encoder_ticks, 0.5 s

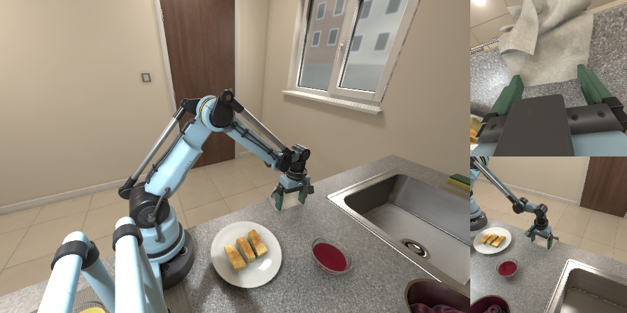R joints -2 43 131 0 90 -82, 457 16 925, 0 0 -100, 99 -11 0, 94. Camera 40 -358 1404, 39 79 -47, 90 -44 0
2026,2534,3541,2050,3073,1116,94

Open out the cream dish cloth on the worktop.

1961,2624,3462,2049,3074,1113,94
